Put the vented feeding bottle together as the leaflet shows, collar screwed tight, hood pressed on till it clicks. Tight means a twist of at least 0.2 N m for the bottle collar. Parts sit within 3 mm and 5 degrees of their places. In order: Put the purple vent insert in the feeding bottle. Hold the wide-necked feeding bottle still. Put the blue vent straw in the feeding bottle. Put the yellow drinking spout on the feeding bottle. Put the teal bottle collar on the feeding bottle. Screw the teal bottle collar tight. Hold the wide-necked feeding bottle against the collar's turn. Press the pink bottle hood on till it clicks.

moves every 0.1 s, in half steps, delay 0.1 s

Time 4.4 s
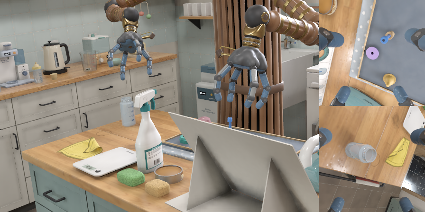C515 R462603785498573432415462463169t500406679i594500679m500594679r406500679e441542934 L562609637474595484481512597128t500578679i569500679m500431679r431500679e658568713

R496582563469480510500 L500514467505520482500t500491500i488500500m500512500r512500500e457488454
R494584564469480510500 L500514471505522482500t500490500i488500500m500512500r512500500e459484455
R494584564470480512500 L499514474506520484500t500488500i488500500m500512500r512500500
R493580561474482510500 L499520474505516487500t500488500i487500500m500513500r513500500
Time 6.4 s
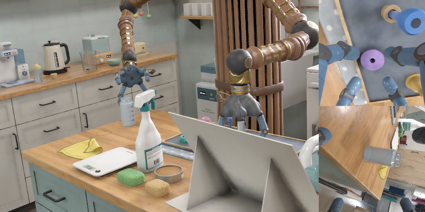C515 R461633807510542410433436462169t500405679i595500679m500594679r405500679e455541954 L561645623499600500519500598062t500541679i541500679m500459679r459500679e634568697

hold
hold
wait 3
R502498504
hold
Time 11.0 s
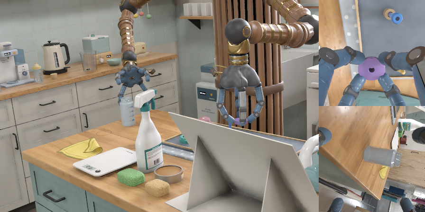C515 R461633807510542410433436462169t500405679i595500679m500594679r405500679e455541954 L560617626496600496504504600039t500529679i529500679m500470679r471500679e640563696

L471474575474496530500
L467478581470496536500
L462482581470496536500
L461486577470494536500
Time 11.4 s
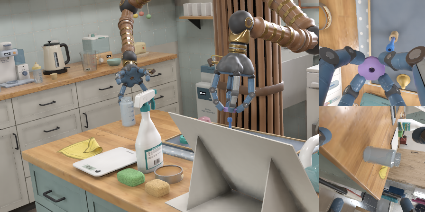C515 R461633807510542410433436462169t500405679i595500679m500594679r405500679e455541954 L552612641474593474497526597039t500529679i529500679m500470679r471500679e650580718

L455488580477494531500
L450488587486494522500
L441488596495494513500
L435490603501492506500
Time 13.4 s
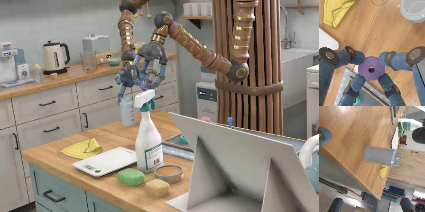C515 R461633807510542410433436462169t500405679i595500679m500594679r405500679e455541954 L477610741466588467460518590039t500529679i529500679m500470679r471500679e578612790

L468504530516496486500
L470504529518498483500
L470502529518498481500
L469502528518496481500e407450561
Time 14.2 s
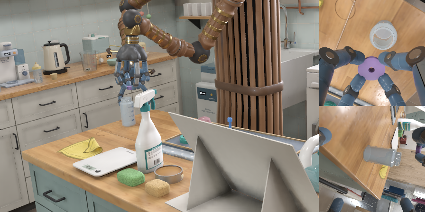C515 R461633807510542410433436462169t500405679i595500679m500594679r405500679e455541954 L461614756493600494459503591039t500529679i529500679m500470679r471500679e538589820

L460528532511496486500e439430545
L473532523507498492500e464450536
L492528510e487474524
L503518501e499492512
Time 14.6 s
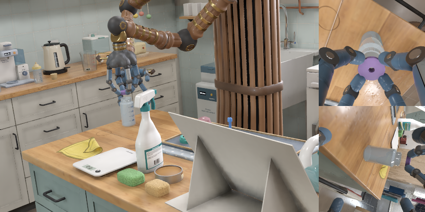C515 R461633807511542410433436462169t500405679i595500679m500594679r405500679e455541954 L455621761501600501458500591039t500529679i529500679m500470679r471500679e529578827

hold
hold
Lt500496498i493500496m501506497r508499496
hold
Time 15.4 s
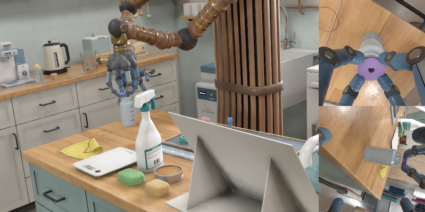C515 R461633807510542410433436462169t500405679i595500679m500594679r405500679e455541954 L455622761500600500458500591039t500528678i530500678m501470678r471499678e530578828

hold
L502498499500498500500i492500497m499506498r507501497
L504498498e494492505
L506500499e492486510
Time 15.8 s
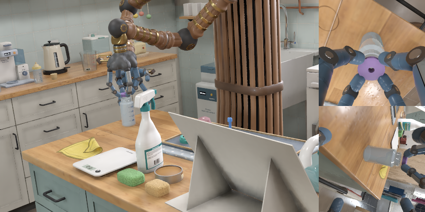C515 R461633807510542410433436462169t500405679i595500679m500594679r405500679e455541954 L455622761501600500457500590039t500529678i530500678m500470678r471500678e530578828

L504502500e492484512
L502506499e492486512
L504510498e492486510
L504510500e494486511
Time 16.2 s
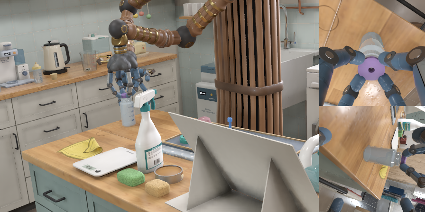C515 R461633807511542410433436462169t500405679i595500679m500594679r405500679e455541954 L455624761501600500457500590039t500529678i529500678m500470678r471500678e528575831

L502510499e494486511
L502510499e493486510
Le496490506
L504500500
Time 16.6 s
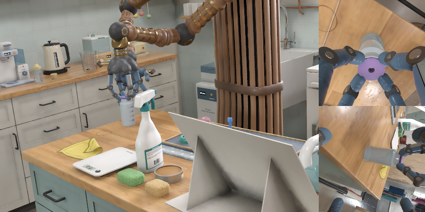C515 R461633807510542410433436462169t500405679i595500679m500594679r405500679e455541954 L455625761500600500457500590039t500529678i529500678m500470678r471500678e528572833

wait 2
Lt500497499i494500498m500505498r505500498
Lt500499499i498500499m500502499r502500499
Lt500501500i501500500m500499500r499500500
Lt500501500i501500500m500499500r499500500
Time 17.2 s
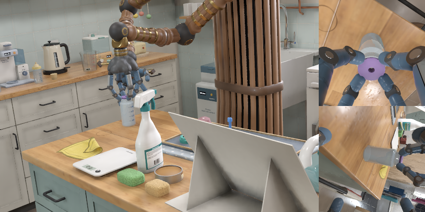C515 R461633807510542410433436462169t500405679i595500679m500594679r405500679e455541954 L455625761500600500457500590040t500529678i530500678m500469678r470500679e528573833

Lt500502500i502500500m500498500r498500500
Lt500503500i503500500m500497500r498500500
Lt500507500i506500500m500494500r494500500
Li507500500r494500500
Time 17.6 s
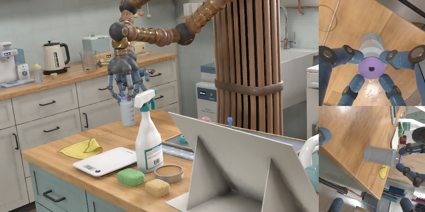C515 R461633807510542410433436462169t500405679i595500679m500594679r405500679e455541954 L455626761501600500457500590048t500533678i533500678m500466678r467500679e528573833

Li504500500
hold
hold
hold
L504478498e485476511
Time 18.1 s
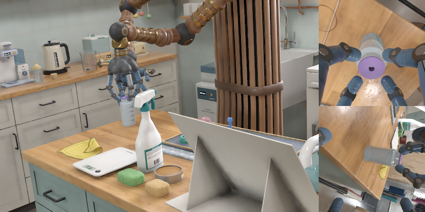C515 R461633807510542410433436462169t500405679i595500679m500594679r405500679e455541954 L456626761501600500457500590055t500537678i537500678m500462679r463500679e528573833

L506460495t500498500i498500500m500502500r502500500e473454523
L517456484500500504500t500492500i493500500m500508500r508500500e473448528
L532466465498500510500t500497500i499500500m500502500r501500500e486466522
L551474448495500518500t500497499i495500498m500506498r506500498e509500511
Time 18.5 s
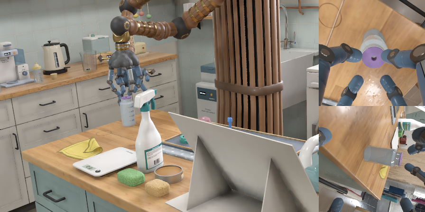C515 R461633807511542410433436462169t500405679i595500679m500594679r405500679e455541954 L459618757496600500457499590045t500532679i534500678m500467679r467500679e524564839

L566480432490500527500t500499500i499500500m500502500r502500500e528530505
L574486422486500533500t500496501i497500501m500504501r504500501
L578490420485500535500t500497501r503500501
L580492415484498527500t500496500i496500500m500504500r504500500
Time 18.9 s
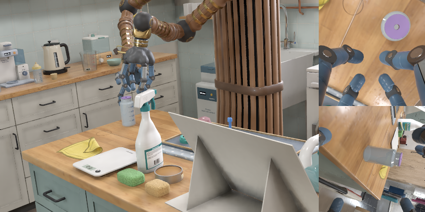C515 R461633807511542410433436462169t500405679i595500679m500594679r405500679e455541954 L473614741473596491458496591040t500529679i532500679m500470679r470500679e532572839

L581494412485498516500t500499500i498500500m500501500r501500500
L583494407486498504500t500496499i495500498m500505498r505500498
L584496404489498496500t500499500i498500500m500501500r501500500
L585498403490498493500t500498499i498500499m500503499r503500499
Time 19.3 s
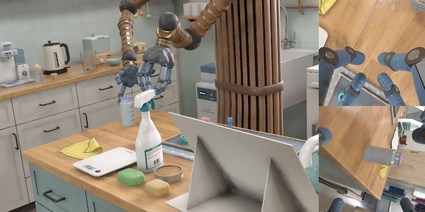C515 R461633807510542410433436462169t500405679i595500679m500594679r405500679e455541954 L490613720468593482457503590032t500526678i527500678m500474678r474500678e534581829

L587498403490496493500t500496498i494500498m500506498r506500498
L585496403490496493500t500501501i499500501m500500501r499500501
L585498403492498493500t500502501m500498501
L586500405492498493500
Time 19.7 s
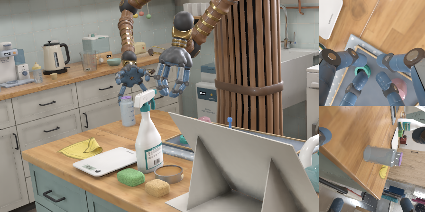C515 R461633807510542410433436462169t500405679i595500679m500594679r405500679e455541954 L508613699473593475455511589031t500526679i526500679m500475678r475500678e532588811

L585500403490498493500
L585500403492496493500
L583500407494496492500
L572502418499498489500e489500415
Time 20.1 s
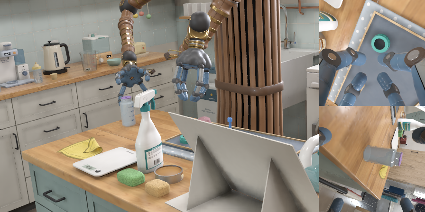C515 R461633807510542410433436462169t500405679i595500679m500594679r405500679e455541954 L526613677479593471455518587034t500527679i527500679m500473679r473500679e532593790

L561502432506500489500e454466420
L551500439511498486500e430440420
L548500441516498486500e430430409
L548500441519498485500e440428398
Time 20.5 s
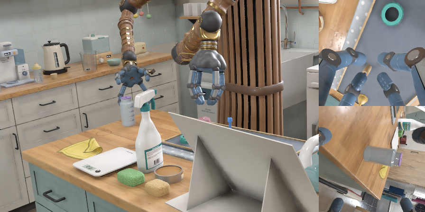C515 R461633807510542410433436462169t500405679i595500679m500594679r405500679e455541954 L539613663489597479456514589034t500527679i527500679m500473679r473500679e520582771

L551502439524500485500e450422391
L555504433525500486500e457410383
L555504433521500488500e468406387
L546508446514500491500e482426414
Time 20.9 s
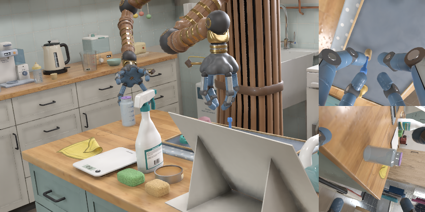C515 R461633807510542410433436462169t500405679i595500679m500594679r405500679e455541954 L551615650498600497457502590034t500527679i527500679m500473679r473500679e511564745

L532512463506500495500e493452446
L516516482e499482478
L503516497
L499510503
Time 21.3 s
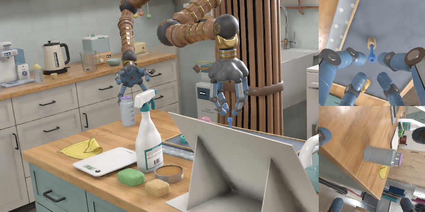C515 R461633807510542410433436462169t500405679i595500679m500594679r405500679e455541954 L555618645500600501457499590034t500527679i527500679m500473679r473500679e511558737

hold
hold
hold
hold
L502516499t500499500i498500500m500501500r502500500
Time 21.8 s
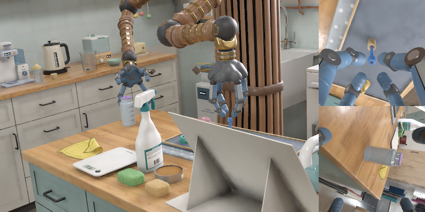C515 R461633807510542410433436462169t500405679i595500679m500594679r405500679e455541954 L555619645501600500457500590034t500527679i527500679m500473679r473500679e511559738

L502528499i498500499r502500499
L503528501t500496498i494500497m500506497r507500497
L501520502t500498500i498500500m500502500r503500500
L501512502t500499500i499500500m500501500r501500500
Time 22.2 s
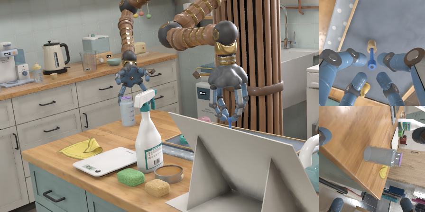C515 R461633807510542410433436462169t500405679i595500679m500594679r405500679e455541954 L555624645501600500457500590028t500524678i523500677m500477678r477500678e512561739

L502504499t500497499i496500498m500504498r504500498
Lt500501500i501500500m500499500r500500501
Lt500498499i497500499m500503499r504500499
Lt500500501i502500502m500498502r499500501
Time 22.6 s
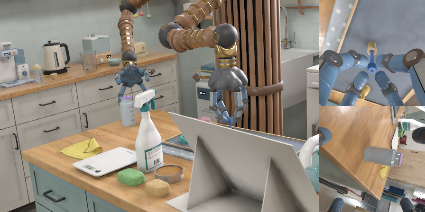C515 R461633807510542410433436462169t500405679i595500679m500594679r405500679e455541954 L554625645501600500457500590026t500523678i522500677m500478677r479500678e512561739

Lt500497501i498500502m500502502r503500501
Li498500501m500502501r503500501
Lt500496500i495500500m500505500
Lt500495500i494500500m500506500r505500500
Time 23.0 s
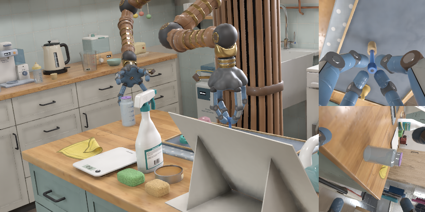C515 R461633807510542410433436462169t500405679i595500679m500594679r405500679e455541954 L554625645501600500457500590021t500520679i520500679m500480679r482500679e512561739

Li495500500m500505500r505500500
Lt500496500i495500500m500505500r505500500
Lt500501500i499500499m500506499r501500499
Lt500498498i495500497m500504497r505500497
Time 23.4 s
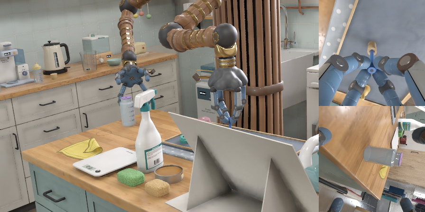C515 R461633807510542410433436462169t500405679i595500679m500594679r405500679e455541954 L554625645501600500457500590013t500517679i517500680m500484680r484500680e512561739

Lt500494497i491500495m500508495r509500495
Lt500492496i489500494m500508495r511500494
hold
Lt500494497i490500495
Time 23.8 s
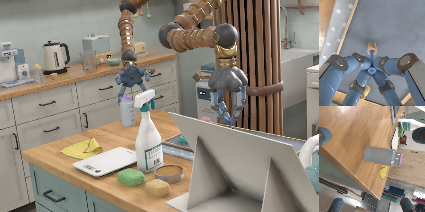C515 R461633807510542410433436462169t500405679i595500679m500594679r405500679e455541954 L554625645501600500457500590011t500516678i516500679m500485679r485500679e512561739

hold
hold
L503476501
L503450501
L503432501e485466487
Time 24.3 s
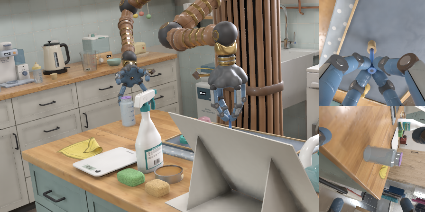C515 R461633807510542410433436462169t500405679i595500679m500594679r405500679e455541954 L554620645500600500457500590011t500516678i516500679m500485679r485500679e511560739

L501426502e472444487
L490434516496500502500e460438509
L474450534491500504500e460462543
L459462554482498508500e462490584
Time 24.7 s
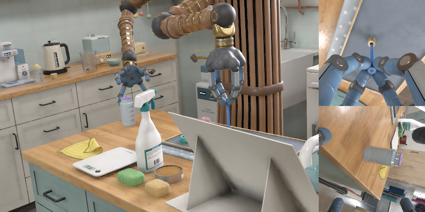C515 R461633807510542410433436462169t500405679i595500679m500594679r405500679e455541954 L551606648498600496457503590011t500516678i516500679m500485679r485500679e504549741

L448470568475500512500e459498616
L441476578470500516500e459486636
L438482581471500518500e468488645
L435484583477500517500e481488641
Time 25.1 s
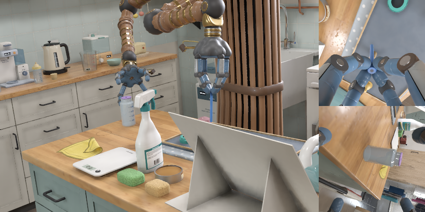C515 R461633807511542410433436462169t500405679i595500679m500594679r405500679e455541954 L538600664487596474455517588011t500516678i516500679m500485679r485500679e495547770

L432488586488502517500
L426488589498502514500
L422490593505502511500r510502495
L418490595510502508500e501456612
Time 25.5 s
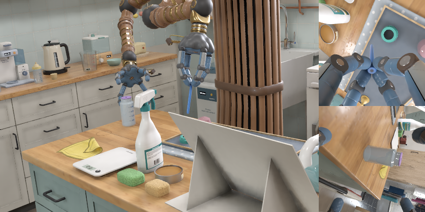C515 R461633807511542410433436462169t500405679i595500679m500594679r405500679e455541954 L521597684477593470454517587011t500516678i516500679m500485679r485500679e495543799

L419490597510502508500e508452609
L421490596510502508500e514454608
L421492596510502507500e523456602
L420492594510502507500e527456598
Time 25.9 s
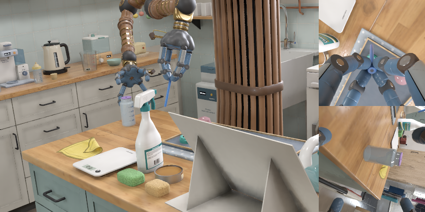C515 R461633807511542410433436462169t500405679i595500679m500594679r405500679e455541954 L502595706471593476454508589011t500516679i516500679m500485679r485500679e498533822

L420492594510502507500e532456593
L418492595512502508500e533456586
L418492595511504506500e536458578
L423492591514504496500e530454565
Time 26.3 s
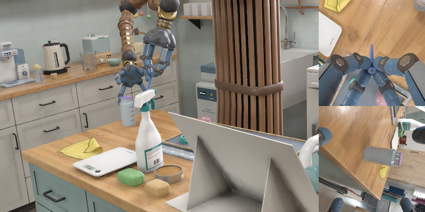C515 R461633807511542410433436462169t500405679i595500679m500594679r405500679e455541954 L484594727467593484456500590011t500516679i516500679m500485679r485500679e506524842

L426492587516502486500e520450544
L426492583518500476500
L427492580518500467500
L432492573513500466500
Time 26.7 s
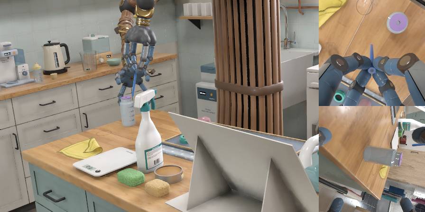C515 R461633807510542410433436462169t500405679i595500679m500594679r405500679e455541954 L468593746484599496456497590011t500516679i516500679m500485679r485500679e509514848

L439494568509500472500
L452498558505500482500
L465504545504500489500e501496502
L481512526e500500500
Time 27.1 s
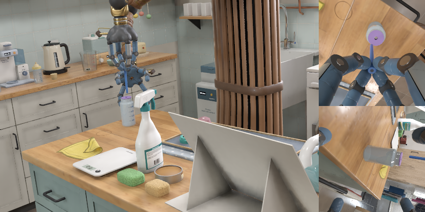C515 R461633807511542410433436462169t500405679i595500679m500594679r405500679e455541954 L456593759500600499455501589011t500516679i516500679m500485679r485500679e509512849

L495516509e499506498
L502514499e499508498
Le499504498
hold
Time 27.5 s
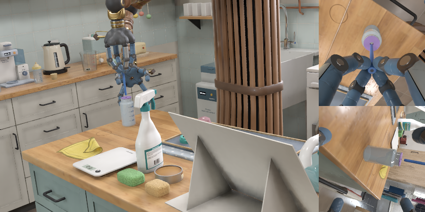C515 R461633807510542410433436462169t500405679i595500679m500594679r405500679e455541954 L455596761501600500455500589011t500516679i516500679m500485679r485500679e509513849

hold
L504500500
L504500500501502502500
L504504500
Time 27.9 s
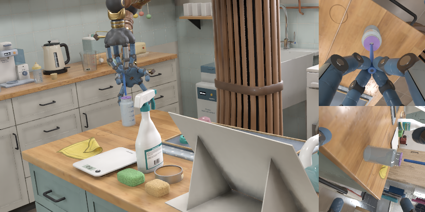C515 R461633807510542410433436462169t500405679i595500679m500594679r405500679e455541954 L456596761500600500456500590011t500516679i516500679m500485679r485500679e509513849

L504508498
L504512498
L504512500
L504508500
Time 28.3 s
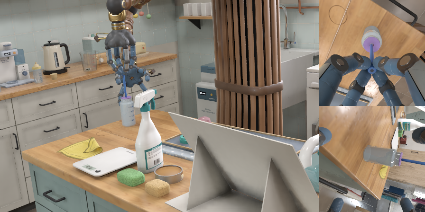C515 R461633807510542410433436462169t500405679i595500679m500594679r405500679e455541954 L456598761500600500456500590011t500516679i516500679m500485679r485500679e509515849

hold
hold
hold
L502522499
L502546499m499507496r509501495
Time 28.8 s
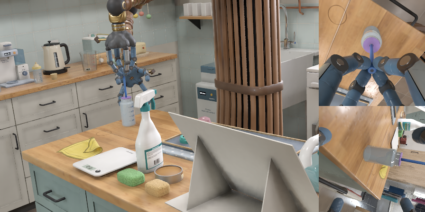C515 R461633807510542410433436462169t500405679i595500679m500594679r405500679e455541954 L456599761500600500456500590011t500516679i516500679m500485679r485500679e509516849

L504564498e498530490
L504570498
L502568499
L504560498
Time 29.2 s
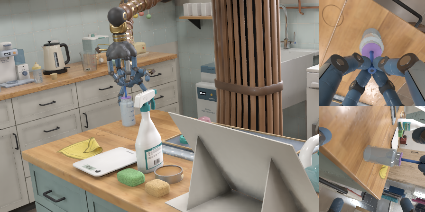C515 R461633807510542410433436462169t500405679i595500679m500594679r405500679e455541954 L455612761500600501456499590011t500516679i516500679m500485678r485500679e509521847

L504546500
L504530500t500495497i492500496m499505497r507501496
L503512501t500498499i497500499m500502499r502500499
Lt500501500i501500500m500499500r499500500
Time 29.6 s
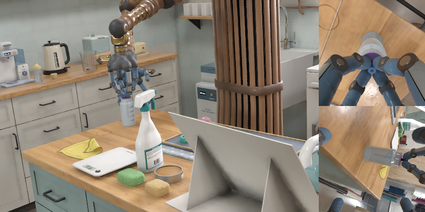C515 R461633807510542410433436462169t500405679i595500679m500594679r405500679e455541954 L456623760500600500456500590012t500516678i516500679m500485679r485500679e510528846

Lt500502500i501500500m500499500r499500500
Lt500502500i502500500m500498500r498500500
Lt500502500i502500500m500498500r498500500
Lt500505500i506500500m500495500r494500500
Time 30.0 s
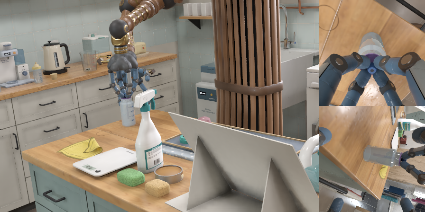C515 R461633807510542410433436462169t500405679i595500679m500594679r405500679e455541954 L456623761500600500456500590016t500519679i518500679m500483679r483500679e510528846

Lt500504500m500495500
Li504500500
Li501500500r498500500
hold
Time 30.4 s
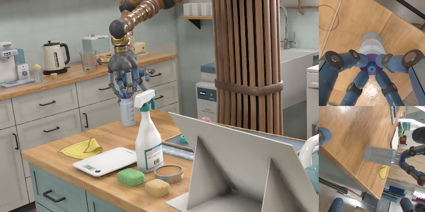C515 R461633807510542410433436462169t500405679i595500679m500594679r405500679e455541954 L456623761500600500456500590025t500523679i523500679m500478679r477500679e510528846

hold
L504478498t500505500i505500500m500494500r495500500
L505462497t500511500i511500500m500489500r489500500e494476501
L516466486501498502500t500512500i512500500m500487500r488500500
L530482471500498504500
